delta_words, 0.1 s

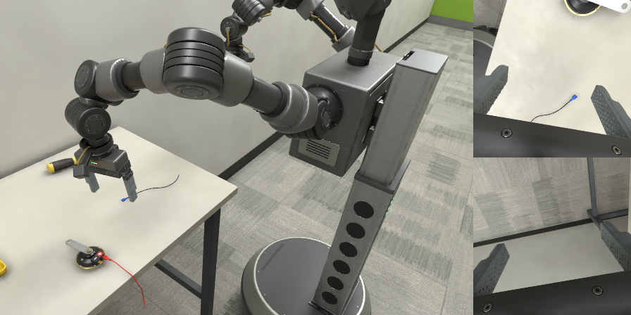R 18 508 1188, 0 100 0, -57 0 -82, 110. L -253 580 666, 12 99 6, -94 9 34, 100. Camera 731, 5 56 82, 100 -8 0

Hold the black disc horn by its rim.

R right 0 tipaway 0 L left 17 down 4 near 19 tipaway 2 cw 18 tipright 1
